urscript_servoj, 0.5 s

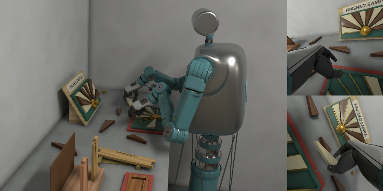R joints 38 18 -42 108 9 -84 11, 529 -113 831, 15 -27 -95, 87 49 0, 18, tips 15 23 124, 15 67 125, 7 45 63. L joints 17 14 -50 129 -27 -105 98, 414 97 835, 33 -29 -90, -65 -76 0, 23, tips 15 -21 124, 16 -73 125, 6 -44 74. Torso joints 272. Base. Camera -125 1620 1529, 29 -90 -34, -94 -33 7
servoj([0.6609, 0.3187, -0.7319, 1.8822, 0.1530, -1.4604, 0.1860]) # right
rq_move(208) # right
set_thumb([0.015, 0.023, 0.124]) # right
set_index([0.015, 0.067, 0.125]) # right
set_middle([0.007, 0.045, 0.063]) # right
servoj([0.2976, 0.2459, -0.8667, 2.2552, -0.4683, -1.8409, 1.7157]) # left
rq_move(194) # left
set_thumb([0.015, -0.021, 0.124]) # left
set_index([0.016, -0.073, 0.125]) # left
set_middle([0.006, -0.044, 0.074]) # left
set_torso([0.272])
set_base([0.000, 0.000, 0.0000])

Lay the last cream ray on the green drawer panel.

servoj([0.6689, 0.3942, -0.7817, 1.9406, 0.3913, -1.3269, -0.0735]) # right
rq_move(248) # right
set_thumb([0.016, 0.034, 0.122]) # right
set_index([0.016, 0.057, 0.123]) # right
servoj([0.2900, 0.4838, -0.7750, 2.3769, -0.1330, -1.6318, 1.4834]) # left
rq_move(193) # left
set_thumb([0.015, -0.020, 0.124]) # left
set_base([0.000, 0.000, -0.0003])
